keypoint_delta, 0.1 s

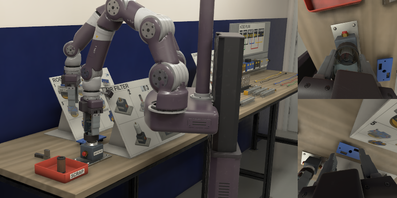R -308 416 1804, 1 100 1, 3 -1 100, 54. L -206 477 1602, 0 100 -2, -57 1 82, 53. Base. Camera 595, 1 21 98, 100 -3 0

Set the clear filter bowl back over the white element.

R500500500 L501502500503499495497500505 B500500500
